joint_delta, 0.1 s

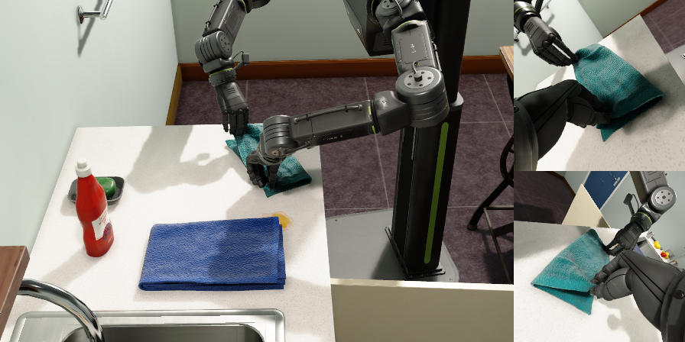R joints 83 -9 -93 59 113 -55 -48, 458 225 965, -1 3 -100, -28 96 4, 1, tips 11 31 105, 18 45 106, 3 44 106, -10 38 103, -23 40 91. L joints 62 85 -78 98 118 -61 -72, 415 393 928, -2 6 -100, -29 95 6, 0, tips 13 -31 107, 20 -43 106, 4 -43 106, -11 -39 103, -23 -40 92. Torso joints 750. Camera 606 1724 1990, -10 -79 -61, -99 15 -4

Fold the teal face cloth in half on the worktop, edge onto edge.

R505506497517494507511499t503520493i499488496m501495498r500500500l500500500 L501516504512512502492500t501477492i497511496m500506497r500500500l500500500
